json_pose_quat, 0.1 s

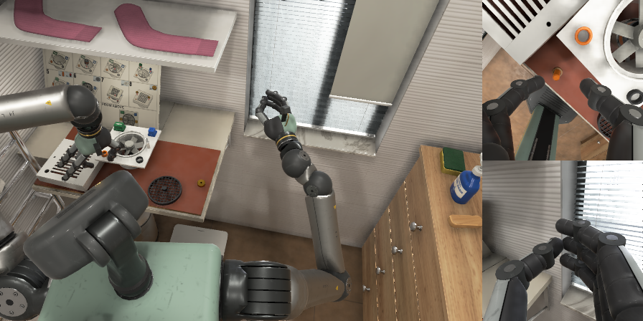R 635 -261 230, 95 30 10, 30 -95 8, 0, tips 0 -8 144, 23 2 146, 0 7 147, -23 2 146. L 478 225 114, 10 12 -99, 53 -85 -5, 39, tips 0 29 145, 23 -103 129, 0 -28 146, -23 -103 129. Base. Camera -184 -181 944, 63 -1 -77, 2 -100 2
{"right": {"position": [0.635, -0.261, 0.230], "rotation": [0.087, -0.659, -0.129, -0.736], "gripper": 0.000, "thumb": [0.000, -0.008, 0.144], "index": [0.023, 0.002, 0.146], "middle": [0.000, 0.007, 0.147], "ring": [-0.023, 0.002, 0.146]}, "left": {"position": [0.478, 0.225, 0.114], "rotation": [0.045, -0.959, -0.271, -0.065], "gripper": 0.039, "thumb": [0.000, 0.029, 0.145], "index": [0.023, -0.103, 0.129], "middle": [0.000, -0.028, 0.146], "ring": [-0.023, -0.103, 0.129]}, "base": [0.000, 0.000, 0.000]}

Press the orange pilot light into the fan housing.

{"right": {"rotation": [0.087, -0.658, -0.129, -0.737], "thumb": [0.000, -0.005, 0.144], "middle": [0.000, 0.003, 0.146]}, "left": {"position": [0.460, 0.227, 0.093], "rotation": [0.053, -0.947, -0.313, -0.054], "thumb": [0.000, 0.029, 0.144]}}
